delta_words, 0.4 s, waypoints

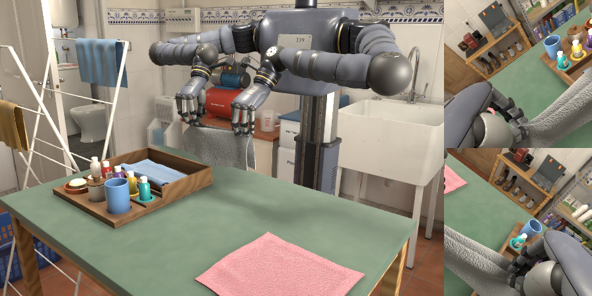R -80 287 1127, 8 99 -7, -58 -1 -81, 0, tips 16 40 124, 21 54 126, 4 56 126, -12 50 119, -28 49 110. L 51 286 1014, -9 99 7, 71 1 70, 1, tips 17 -40 124, 21 -56 127, 5 -55 126, -13 -47 122, -28 -49 109. Base. Camera 507, 0 32 95, 100 1 0

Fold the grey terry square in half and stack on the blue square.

R left 48 away 39 tipaway 0t504533481i498477489m501488494r500500500l500500500 L left 48 away 38 cw 1 close 1t503465481i498524489m499511494r500500500l500500500 B500500500
